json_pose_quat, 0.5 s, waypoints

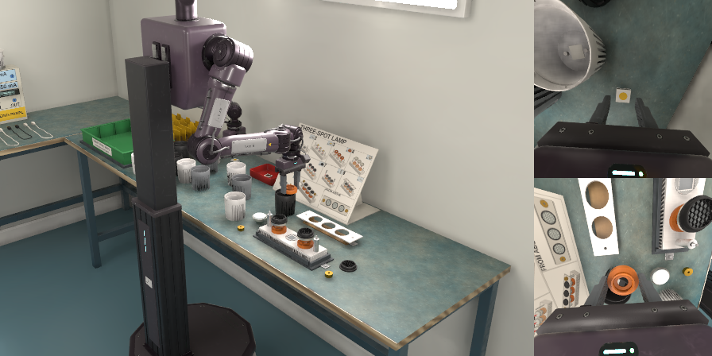R 316 -235 130, 0 0 -100, -100 -1 0, 53. L 517 370 41, 0 0 -100, 99 16 0, 44. Base. Camera -1015 -1678 1018, 59 70 -40, 76 -64 0
{"right": {"position": [0.316, -0.235, 0.130], "rotation": [0.001, -0.709, 0.705, 0.000], "gripper": 0.053}, "left": {"position": [0.517, 0.370, 0.041], "rotation": [0.001, 0.650, 0.760, -0.002], "gripper": 0.044}, "base": [0.000, 0.000, 0.000]}

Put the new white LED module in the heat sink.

{"right": {"gripper": 0.044}, "left": {"position": [0.518, 0.370, 0.017], "rotation": [0.001, 0.650, 0.760, -0.001]}}
